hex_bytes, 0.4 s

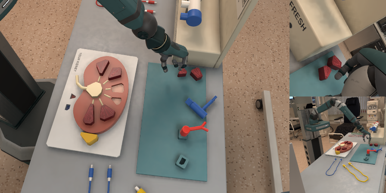R 143 739 480, 3 98 -19, 99 0 15, 23, tips 15 20 124, 15 74 125, 7 44 74. Camera 1664, 5 90 44, 100 -5 0

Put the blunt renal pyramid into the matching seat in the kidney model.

787BC18227CF7336D8C1C800800800800800800800800800
